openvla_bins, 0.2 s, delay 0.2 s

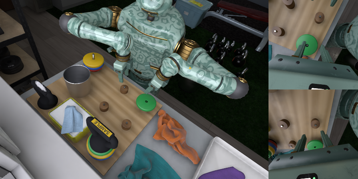R -54 -68 864, -2 66 75, 43 -67 61, 50. L 75 -10 841, -42 45 79, 43 -66 61, 50. Base. Camera 782, 15 -62 -77

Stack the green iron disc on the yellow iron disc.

146 146 129 128 132 132 116 144 148 127 127 130 133 116 128 128 128
